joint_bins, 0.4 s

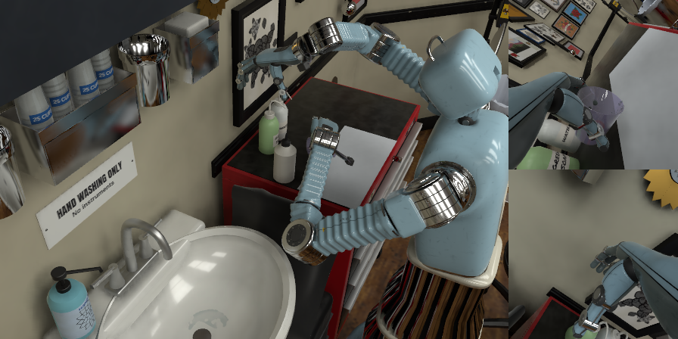R joints 105 48 -54 101 61 -98 70, 598 -14 311, 0 0 -100, 100 0 0, 108, tips 16 23 126, 25 155 127, 7 155 127, -11 156 122, -28 156 103. L joints 55 25 -45 115 45 -59 -6, 468 -175 67, 32 -11 -94, -17 97 -17, 71, tips 16 -44 128, 25 -132 127, 6 -131 127, -11 -127 122, -28 -128 107. Torso joints 308. Camera 40 1053 988, 37 -69 -62, -87 -49 1

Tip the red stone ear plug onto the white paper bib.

128 128 128 128 128 128 128 255 128 128 128 128 128 128 128 128 128 128 128 128 128 128 128 124 128 124 135 112 130 127 132 128 128 128 128 128 128 128 128 128 128 128 128 128 128 128 128
